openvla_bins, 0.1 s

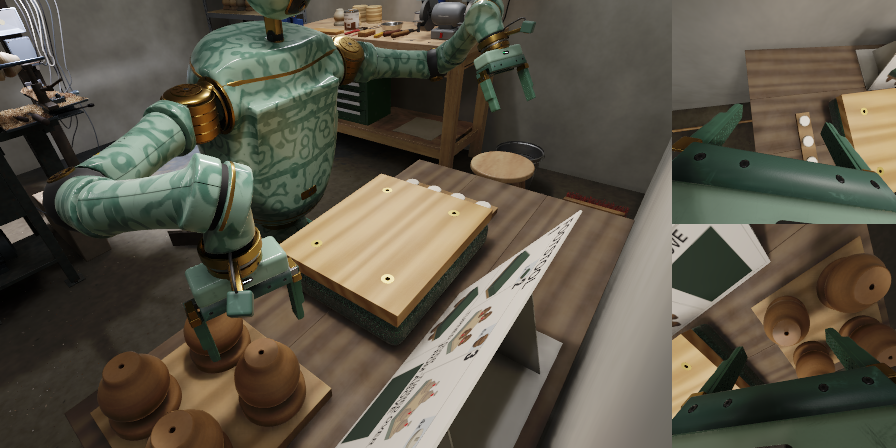R -106 140 518, 9 81 58, -86 36 -37, 110. L 421 -295 922, 35 94 5, -87 34 -36, 110. Base. Camera 568, -7 -81 -58

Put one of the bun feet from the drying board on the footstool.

128 132 130 128 128 128 255 128 128 128 128 128 128 255 128 128 128
